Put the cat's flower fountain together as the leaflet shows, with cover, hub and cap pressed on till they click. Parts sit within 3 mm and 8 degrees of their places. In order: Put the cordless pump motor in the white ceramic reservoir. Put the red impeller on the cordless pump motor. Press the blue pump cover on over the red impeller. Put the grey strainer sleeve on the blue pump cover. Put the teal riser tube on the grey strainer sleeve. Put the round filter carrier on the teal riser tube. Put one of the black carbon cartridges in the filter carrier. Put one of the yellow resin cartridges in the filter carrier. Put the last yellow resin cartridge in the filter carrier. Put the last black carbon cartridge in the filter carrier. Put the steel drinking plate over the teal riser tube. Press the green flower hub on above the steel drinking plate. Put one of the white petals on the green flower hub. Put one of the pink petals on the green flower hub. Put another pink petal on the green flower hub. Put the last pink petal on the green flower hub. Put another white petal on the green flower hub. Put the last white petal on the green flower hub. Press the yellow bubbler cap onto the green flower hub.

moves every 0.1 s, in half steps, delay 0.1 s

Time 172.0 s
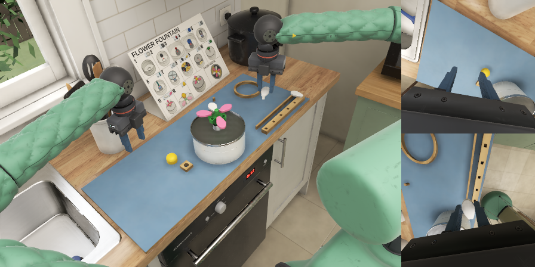C541 R540661477500600500589500454029e667611460 L435664425500600499551500586050e382610310

R424464427500598500500e419444505
R421470424500600500500e415440500
R423480425499598502500e417444497
R427488427501596503500e416448494
R434500433502588501500e421456494
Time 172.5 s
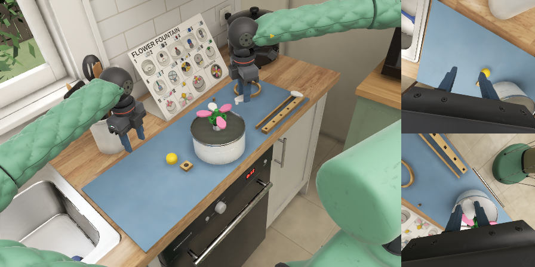C541 R518654456500600500515500401029e644592458 L435665425500600499551500586050e382610310

R450512447500570500500e433470497
R467516465499546502500e452484500
R486512483499524502500e472500505
hold
hold
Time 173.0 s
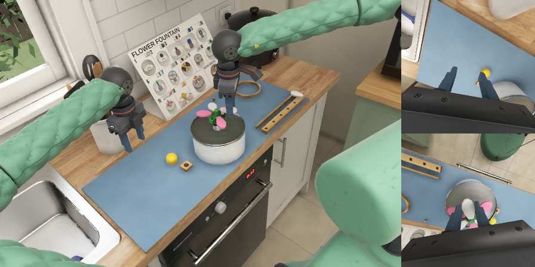C541 R510657448501600500478500403029e635587457 L435665425500600499551500586050e382610310

hold
hold
R501498498500502500500
hold
R504504497502504501500
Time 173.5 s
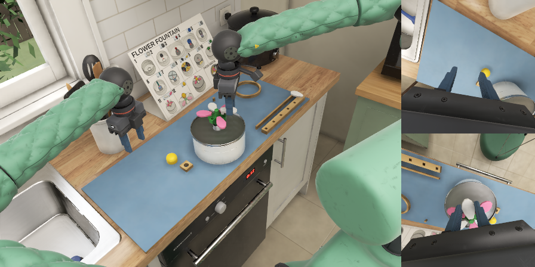C541 R509657448501600500477500403029e635587457 L435665425500600499551500586050e382610310

R505506498
R505506498
R504504497
hold
hold
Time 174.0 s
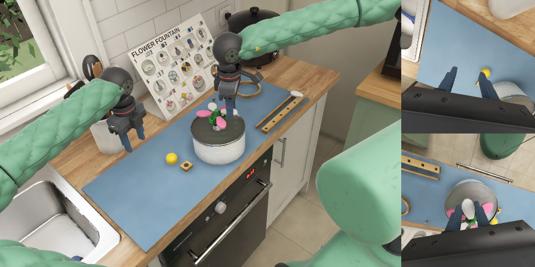C541 R510659448500600500476500403029e635587457 L435665425500600499551500586050e382610310

hold
hold
hold
R506498501
hold
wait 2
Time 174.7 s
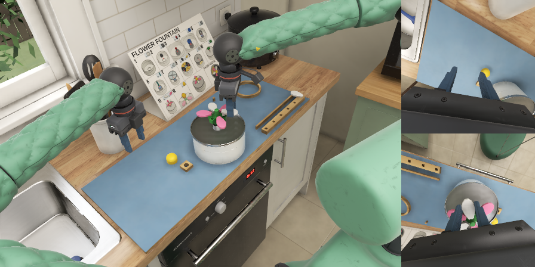C541 R510659448500600500476500403029e635587458 L435665425500600499551500586050e382610310

hold
R502500497
R502502497
R504506497
R503514499
R503518499
R503514499
